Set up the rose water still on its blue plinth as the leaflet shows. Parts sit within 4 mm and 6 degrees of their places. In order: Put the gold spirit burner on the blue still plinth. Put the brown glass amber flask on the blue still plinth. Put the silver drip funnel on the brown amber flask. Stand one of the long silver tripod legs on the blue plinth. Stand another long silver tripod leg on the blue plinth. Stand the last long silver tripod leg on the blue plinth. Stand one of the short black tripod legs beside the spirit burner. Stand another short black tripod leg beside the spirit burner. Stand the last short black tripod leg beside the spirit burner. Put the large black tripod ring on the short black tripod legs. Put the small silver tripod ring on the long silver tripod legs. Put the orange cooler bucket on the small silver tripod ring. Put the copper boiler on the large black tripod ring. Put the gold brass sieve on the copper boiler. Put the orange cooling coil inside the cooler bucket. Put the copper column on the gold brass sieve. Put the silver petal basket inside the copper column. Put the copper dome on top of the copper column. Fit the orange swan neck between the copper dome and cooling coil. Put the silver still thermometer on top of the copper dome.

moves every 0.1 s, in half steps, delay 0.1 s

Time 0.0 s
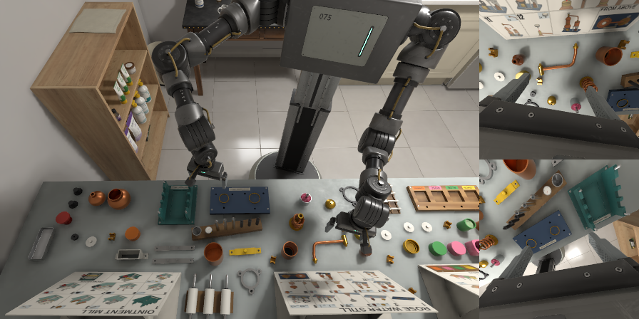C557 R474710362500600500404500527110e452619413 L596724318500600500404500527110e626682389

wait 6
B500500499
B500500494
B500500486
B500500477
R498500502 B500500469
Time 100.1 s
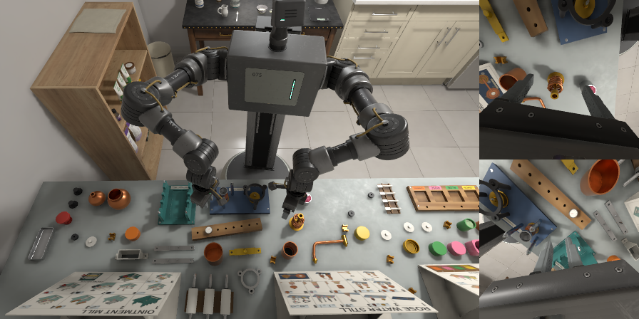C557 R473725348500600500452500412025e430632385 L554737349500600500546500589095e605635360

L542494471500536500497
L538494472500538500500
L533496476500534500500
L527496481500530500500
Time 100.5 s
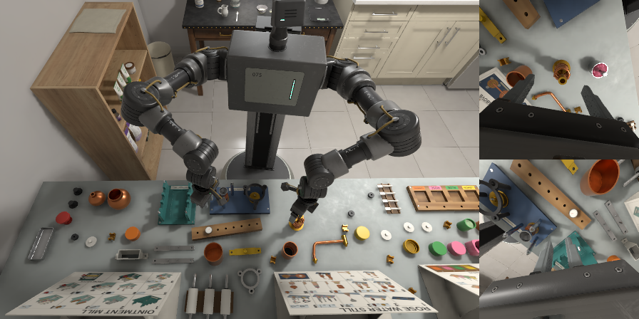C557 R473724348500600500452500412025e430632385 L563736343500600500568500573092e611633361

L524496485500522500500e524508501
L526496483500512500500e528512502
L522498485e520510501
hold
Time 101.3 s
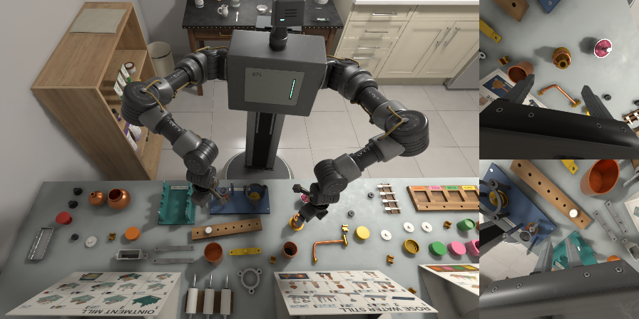C557 R473724348500600500452500412025e430632385 L570735338500600500579500561092e617634361

L502500500
hold
hold
hold
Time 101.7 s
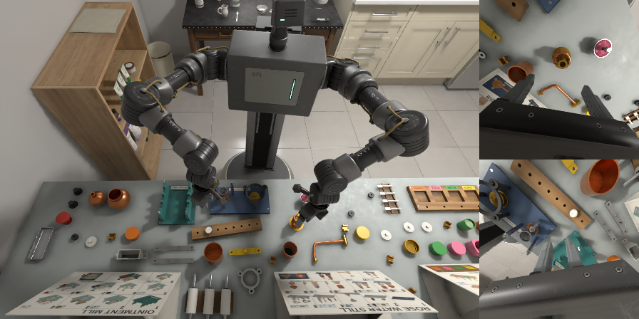C557 R473724348500600500452500412025e430632385 L570735338500600500579500561092e617634361

B500500493
B500500480
R498500502 B500500466
L494498501 B500500454
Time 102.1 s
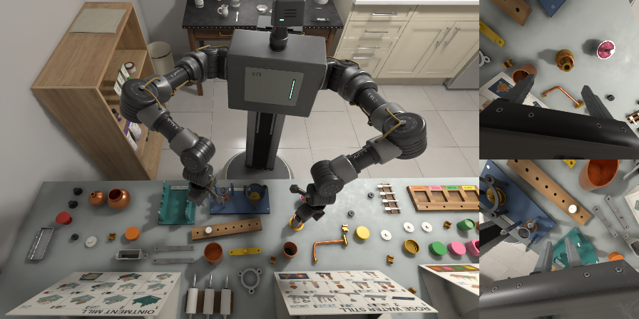C557 R470724350499600500450500414025e428632387 L567735337500600500581500559092e614634359

R494500501 B500500443
R496500501 L496500501 B500500434
L498500500 B500500428
B500500427
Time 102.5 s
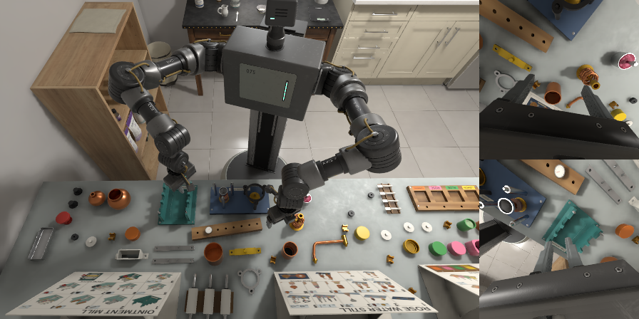C557 R446725365500600500434500425025e414632407 L539735334500600500591500542092e594634348

R500500502 B500500427
B500500430
B500500435
B500500443
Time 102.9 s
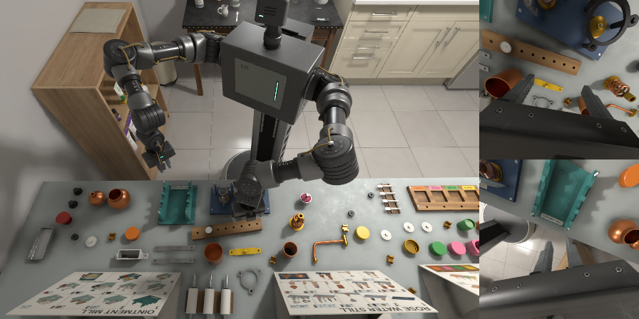C557 R424725388500600500419500441025e402632436 L507735337500600500598500522092e564635339

B500500453
R502498498 B500500466
L504500499 B500500480
R504498497
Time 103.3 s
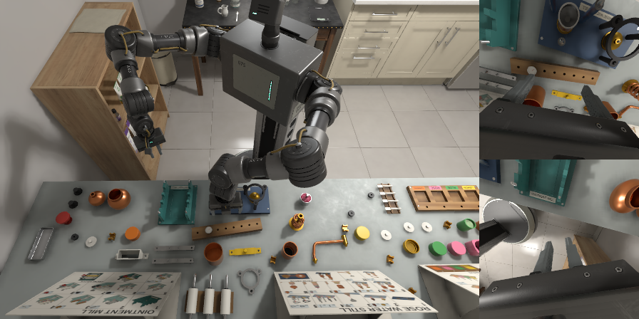C557 R414725403500600500412500452025e397632456 L490735343501600500600499509092e544635337

L506500497
L504500499
R500500500
hold
